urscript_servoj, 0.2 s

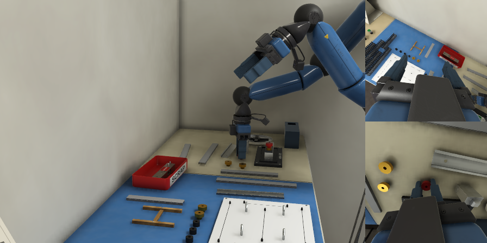R joints -22 32 42 0 -74 0, 563 -22 21, 0 0 -100, 37 -93 0, 24. L joints 26 2 140 0 -93 0, 480 409 371, 68 33 -66, 44 -90 0, 94. Torso joints 839. Base. Camera 266 1574 497, 31 -93 -21, -95 -32 0
servoj([-0.3797, 0.5656, 0.7271, 0.0018, -1.2940, -0.0040]) # right
rq_move(189) # right
servoj([0.4480, 0.0385, 2.4365, -0.0036, -1.6252, 0.0021]) # left
rq_move(1) # left
set_torso([0.839])
set_base([0.000, 0.000, 0.0000])

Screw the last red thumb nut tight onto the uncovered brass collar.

servoj([-0.3816, 0.5095, 0.9359, 0.0016, -1.4445, -0.0149]) # right
rq_move(255) # right
servoj([0.4486, 0.0374, 2.4383, -0.0031, -1.6254, 0.0019]) # left
set_base([0.000, 0.000, 0.0001])
